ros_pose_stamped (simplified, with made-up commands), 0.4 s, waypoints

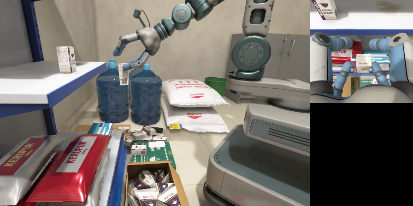R 589 314 589, 58 58 -57, 22 -79 -57, 62, tips 0 -38 156, 34 0 155, 0 44 157, -43 0 157. Camera 73 735 644, 60 -73 -33, -76 -65 4
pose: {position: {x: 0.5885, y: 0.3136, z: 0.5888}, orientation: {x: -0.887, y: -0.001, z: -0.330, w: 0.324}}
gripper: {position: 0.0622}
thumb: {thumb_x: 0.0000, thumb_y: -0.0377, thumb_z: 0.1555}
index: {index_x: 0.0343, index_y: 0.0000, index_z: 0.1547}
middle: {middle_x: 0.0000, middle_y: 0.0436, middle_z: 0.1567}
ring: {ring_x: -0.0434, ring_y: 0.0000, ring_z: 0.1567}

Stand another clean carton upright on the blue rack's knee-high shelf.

pose: {position: {x: 0.6169, y: 0.3558, z: 0.6587}, orientation: {x: -0.885, y: 0.000, z: -0.331, w: 0.327}}
gripper: {position: 0.0475}
thumb: {thumb_x: 0.0000, thumb_y: -0.0381, thumb_z: 0.1550}
index: {index_x: 0.0339, index_y: 0.0000, index_z: 0.1546}
middle: {middle_x: 0.0000, middle_y: 0.0341, middle_z: 0.1543}
ring: {ring_x: -0.0340, ring_y: 0.0000, ring_z: 0.1543}
